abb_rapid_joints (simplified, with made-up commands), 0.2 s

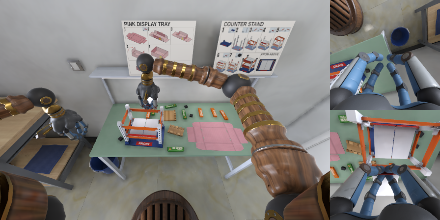R joints 14 88 -81 98 87 -97 40, 629 102 273, 5 4 -100, 72 69 6, 6, tips 0 -14 177, 13 0 178, 0 12 178, -11 1 178. L joints 93 98 -98 124 91 -79 -34, 474 521 187, 0 0 -100, -42 91 0, 22, tips 0 21 179, 21 0 178, 0 -20 179, -21 0 179. Torso joints 320. Base. Head 0 46. Camera 117 4 766, 69 0 -72, 0 -100 0
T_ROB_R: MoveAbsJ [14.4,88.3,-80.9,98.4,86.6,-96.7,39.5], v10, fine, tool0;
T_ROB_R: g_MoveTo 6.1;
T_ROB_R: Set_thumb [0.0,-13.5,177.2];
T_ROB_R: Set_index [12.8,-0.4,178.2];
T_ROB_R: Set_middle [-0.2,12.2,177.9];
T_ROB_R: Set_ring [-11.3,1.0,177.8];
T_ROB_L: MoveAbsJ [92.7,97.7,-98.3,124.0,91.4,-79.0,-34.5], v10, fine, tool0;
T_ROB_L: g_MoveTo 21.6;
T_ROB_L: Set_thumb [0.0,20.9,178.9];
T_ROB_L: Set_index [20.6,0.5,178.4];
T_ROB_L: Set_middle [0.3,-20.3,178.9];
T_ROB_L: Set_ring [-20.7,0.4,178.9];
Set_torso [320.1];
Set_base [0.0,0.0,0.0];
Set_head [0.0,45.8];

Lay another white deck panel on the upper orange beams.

T_ROB_R: MoveAbsJ [13.8,89.0,-80.7,105.1,89.5,-98.2,48.7], v400, fine, tool0;
T_ROB_R: g_MoveTo 0.0;
T_ROB_R: Set_thumb [-1.0,-4.7,172.5];
T_ROB_R: Set_index [-1.3,7.3,170.1];
T_ROB_R: Set_middle [2.8,-4.9,167.0];
T_ROB_R: Set_ring [5.5,-1.3,167.0];
T_ROB_L: MoveAbsJ [92.8,97.9,-97.9,124.0,91.8,-79.2,-34.5], v10, fine, tool0;
T_ROB_L: g_MoveTo 21.5;
T_ROB_L: Set_thumb [0.0,21.0,178.3];
T_ROB_L: Set_index [21.3,0.3,178.5];
T_ROB_L: Set_middle [0.3,-20.9,178.7];
T_ROB_L: Set_ring [-21.0,0.4,178.8];
Set_torso [316.3];
Set_base [-0.1,0.0,0.0];
